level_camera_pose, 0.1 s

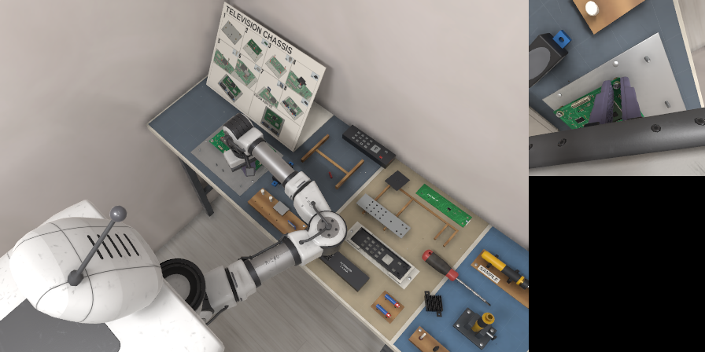R -174 1254 723, 0 100 0, -88 0 -47, 12. Base. Camera 1282, -9 87 49, 99 10 0
R456814431500600500412500453012 B500500500

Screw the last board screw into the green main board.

R456814431500600500411500454000
